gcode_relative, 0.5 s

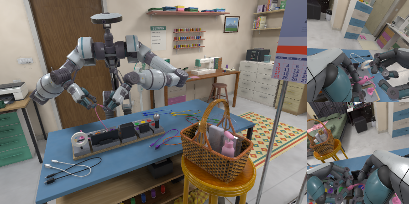R 641 -85 229, -20 69 -70, 97 7 -22, 9, tips 24 38 133, 26 79 135, 9 54 93. L 638 -46 197, -8 -80 -60, -97 -7 22, 0, tips 25 -44 134, 28 -68 135, 9 -56 79. Base. Camera 1613 88 576, -92 16 -35, 18 98 -4

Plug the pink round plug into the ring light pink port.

T1 G91 G1 X-0.3 Y1.4 Z-1.5
T2 G91 G1 X0.0 Y0.0 Z0.0 A0.0 B0.0 C0.0 S0.6
